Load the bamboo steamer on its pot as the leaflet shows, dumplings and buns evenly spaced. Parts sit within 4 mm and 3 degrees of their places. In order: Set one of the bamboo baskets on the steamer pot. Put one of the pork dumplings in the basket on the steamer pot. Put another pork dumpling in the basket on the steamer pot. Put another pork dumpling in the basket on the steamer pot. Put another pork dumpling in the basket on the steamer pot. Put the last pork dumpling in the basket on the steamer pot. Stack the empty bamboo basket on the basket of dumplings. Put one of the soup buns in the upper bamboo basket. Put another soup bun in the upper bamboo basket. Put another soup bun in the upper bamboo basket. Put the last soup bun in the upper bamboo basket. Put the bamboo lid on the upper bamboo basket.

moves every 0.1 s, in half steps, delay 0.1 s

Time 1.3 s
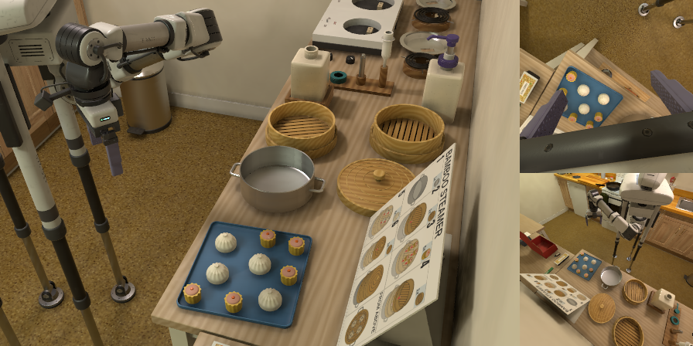C540 R422664465499600496448503585110e462637541

hold
R500494500
R500482500e500482500
R500464500e500464500
R500450500e500452500
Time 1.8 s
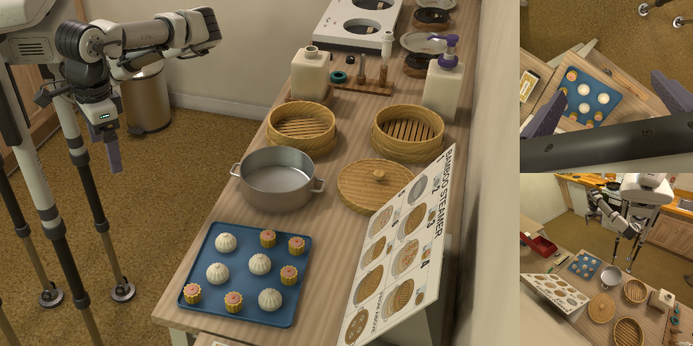C540 R422661465499600496448503585110e462636541

R500446500e498450500
R500450500e498452500
R500456500e500456500
R500456500e500456500
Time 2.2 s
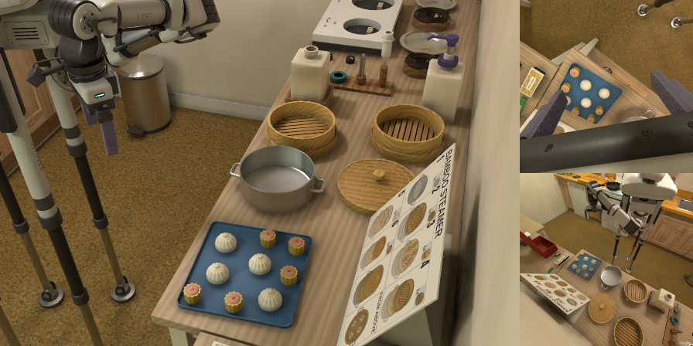C540 R422651465499600496448503585110e461626541

R500458500e500456500
R500468500e502462500
R500486500e504478501
hold
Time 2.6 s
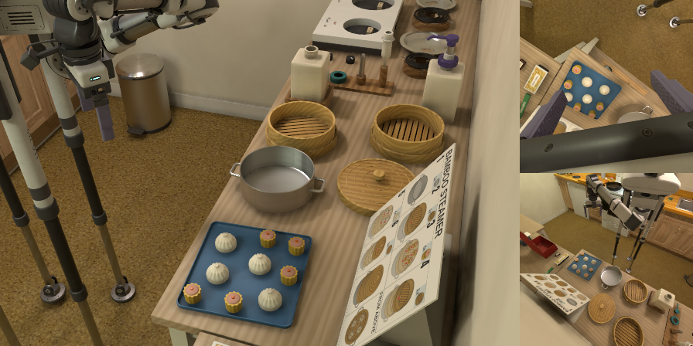C540 R422643465499600496448503585110e461617541

hold
R500498500
hold
hold
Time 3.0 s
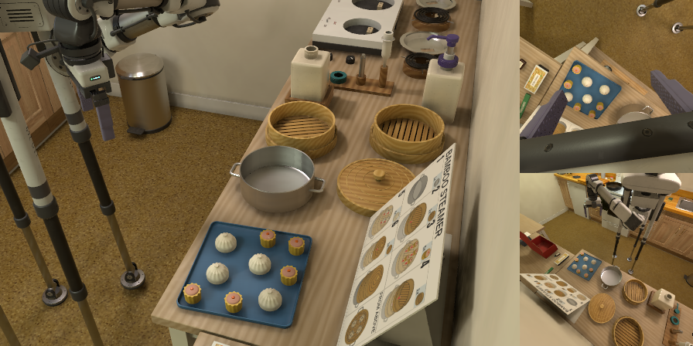C540 R422643465499600496448503585110e462616541

B502502500
B510508500
B520517500
B531527500
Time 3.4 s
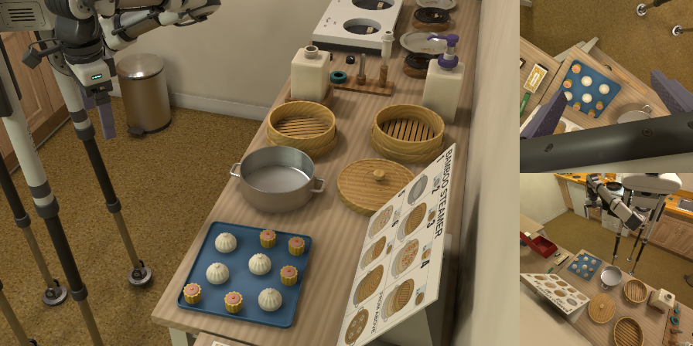C540 R423643466499600496448503585110e463616542

B538534501
B543538501
B545539501
B544537500
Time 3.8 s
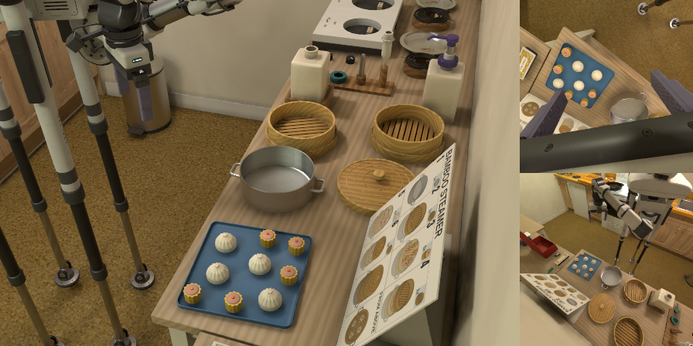C540 R439643481499600496448503585110e477616555

B539533500
B531527500
B522519500
B511510500
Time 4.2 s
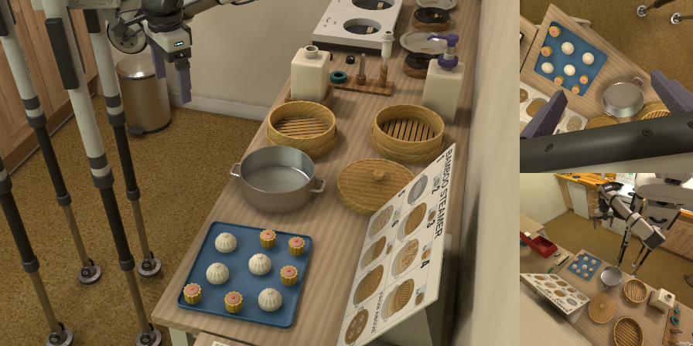C540 R454643494499600496448503585110e493616570

hold
hold
hold
hold
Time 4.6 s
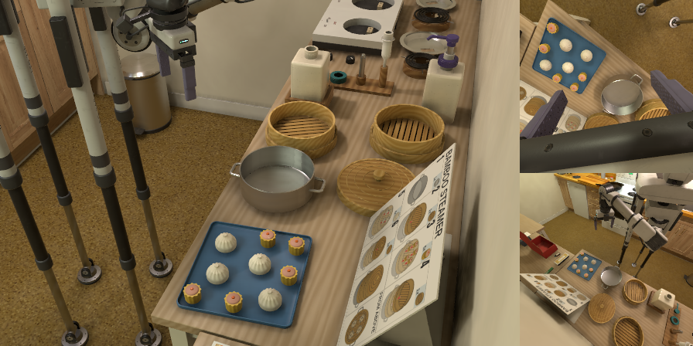C540 R455643495499600496448503585110e495616572

hold
hold
hold
R502500500
R513506496499496504500
